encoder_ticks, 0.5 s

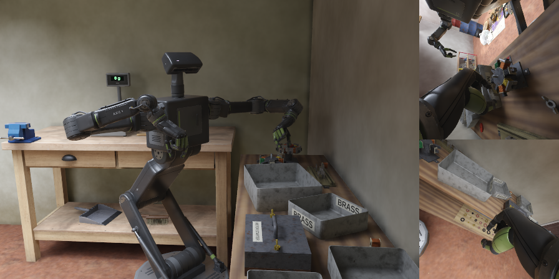R joints 89 95 -66 132 101 -71 10, 339 -310 215, -1 0 -100, 87 50 -1, 13, tips 15 27 124, 15 67 126, 7 43 74, -10 40 66, -21 39 60. L joints 74 80 -69 98 131 -79 -117, 419 330 144, 44 -26 -86, 51 86 1, 15, tips 15 -27 124, 15 -68 125, 7 -45 62, -10 -42 56, -22 -41 51. Torso joints 373. Base. Camera 1338 -1224 562, -66 72 -21, 74 67 -2
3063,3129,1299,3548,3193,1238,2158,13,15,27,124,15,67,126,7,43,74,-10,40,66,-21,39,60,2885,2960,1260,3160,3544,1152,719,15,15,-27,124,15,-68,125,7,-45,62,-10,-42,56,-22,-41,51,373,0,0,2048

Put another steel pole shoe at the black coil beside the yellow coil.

3063,3129,1299,3548,3193,1238,2158,13,15,27,124,16,67,126,7,43,74,-10,40,66,-22,39,60,2822,3034,1257,3213,3617,1056,467,0,16,-42,120,17,-53,121,7,-44,63,-10,-43,56,-22,-41,51,373,0,0,2048
